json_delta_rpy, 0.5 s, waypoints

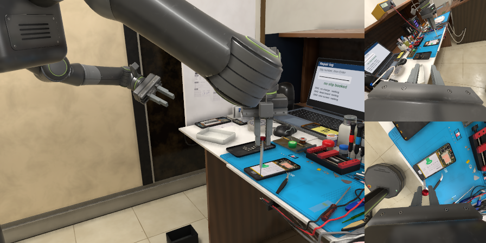R 366 -530 118, -1 0 -100, 28 -96 0, 15. L 563 -173 169, -18 -91 -37, -77 37 -53, 30. Camera -392 -607 428, 88 35 -31, 35 -93 -7

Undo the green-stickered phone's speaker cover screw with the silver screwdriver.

{"right": {"position": {"x": 0.0, "y": -0.7, "z": -2.1}, "grip": 0.00}, "left": {"position": {"x": -0.1, "y": 0.1, "z": 0.0}, "rotation": {"roll": -0.1, "pitch": 0.0, "yaw": 0.1}}}
